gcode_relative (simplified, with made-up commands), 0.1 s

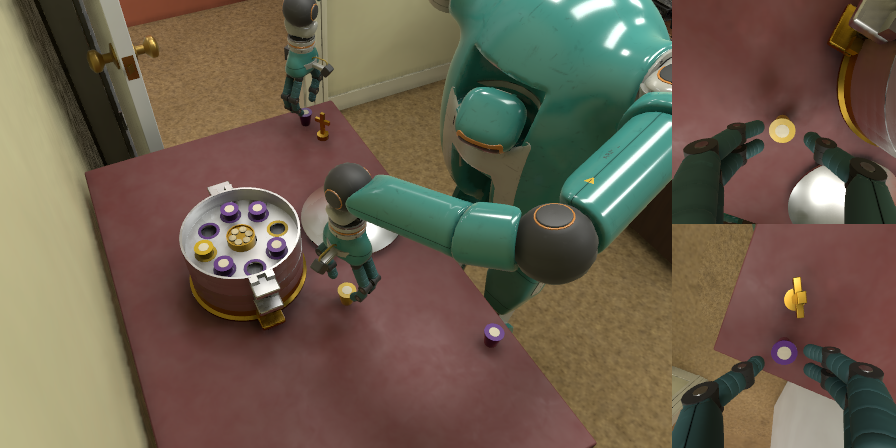R 240 -450 864, 0 0 -100, 93 37 0, 42, tips 0 -30 146, 12 29 147, -12 29 147. L 444 33 863, 1 0 -100, 27 -96 0, 43, tips 0 30 146, 12 -29 147, -12 -29 147. Base. Camera 772 508 1680, -36 -55 -75, -84 55 0

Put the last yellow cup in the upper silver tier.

T2 G91 G1 X-0.5 Y0.0 Z-6.0 A0.0 B0.0 C0.0 S42.9
